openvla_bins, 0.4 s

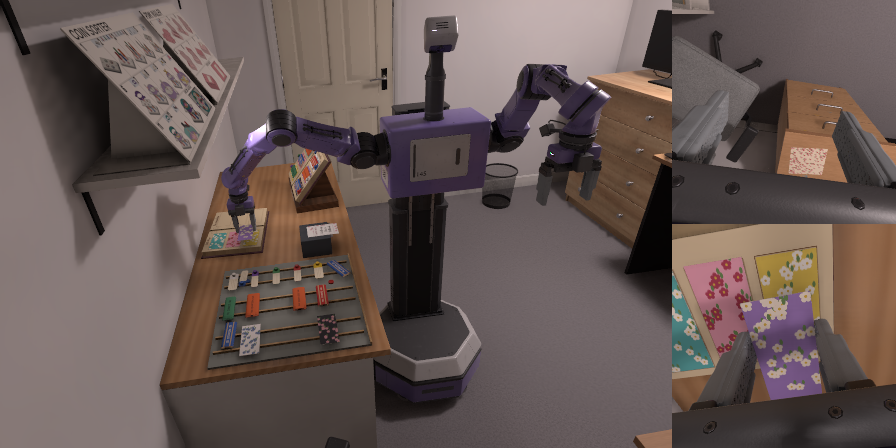R -347 15 1621, 8 86 50, 99 -12 4, 53. L 523 -65 965, 8 86 51, 99 -12 5, 94. Base. Camera 884, -8 -86 -51

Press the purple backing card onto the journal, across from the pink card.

103 93 191 129 132 130 138 128 128 128 128 128 128 255 128 128 128
